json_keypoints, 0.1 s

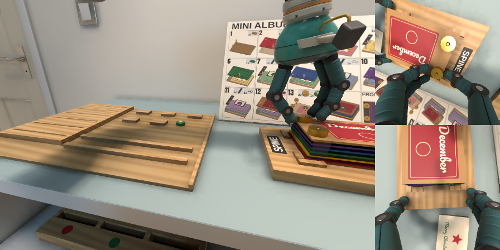R 553 -149 896, -7 37 -93, 97 25 3, 114, tips 0 -66 145, 12 65 147, -12 65 147. L 539 13 931, 11 -19 -98, -49 84 -22, 29, tips 0 23 145, 12 -22 146, -12 -22 147. Base. Head 30 21. Camera 184 47 1019, 81 47 -36, 50 -87 0
{"right": {"points": [561.1, -193.6, 1007.1, 488.4, -166.3, 893.6, 618.1, -132.2, 898.1], "thumb": [0.0, -66.4, 145.3], "index": [11.5, 64.7, 146.8], "middle": [-11.5, 65.1, 146.7]}, "left": {"points": [526.7, 35.7, 1048.3, 527.5, 33.6, 925.9, 551.3, -7.4, 936.4], "thumb": [0.0, 23.2, 145.2], "index": [11.5, -22.5, 146.3], "middle": [-11.5, -22.4, 146.7]}, "base": [0.0, 0.0, 0.000], "head": [0.523, 0.365]}

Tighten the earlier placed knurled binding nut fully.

{"right": {"points": [560.0, -194.1, 1002.6, 489.7, -166.7, 888.5, 616.7, -133.2, 894.0], "thumb": [0.0, -63.3, 146.1], "index": [11.5, 65.5, 146.8], "middle": [-11.5, 64.7, 147.0]}, "left": {"points": [525.4, 34.9, 1047.3, 526.4, 32.9, 924.9, 552.6, -6.6, 935.4], "thumb": [0.0, 23.3, 145.2], "index": [11.5, -22.6, 146.3], "middle": [-11.5, -22.5, 146.6]}, "base": [0.0, 0.1, 0.000], "head": [0.524, 0.364]}
